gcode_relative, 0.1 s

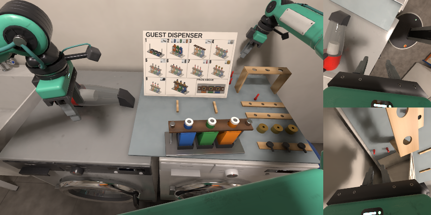R 736 -557 167, 13 23 -96, -85 52 1, 22. L 443 158 251, 0 0 -100, -100 -3 0, 54. Base. Camera 131 -17 569, 64 -13 -76, -20 -98 0

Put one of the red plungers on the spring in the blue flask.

T1 G91 G1 X1.2 Y-0.6 Z-20.0
T2 G91 G1 X0.4 Y0.2 Z-0.2
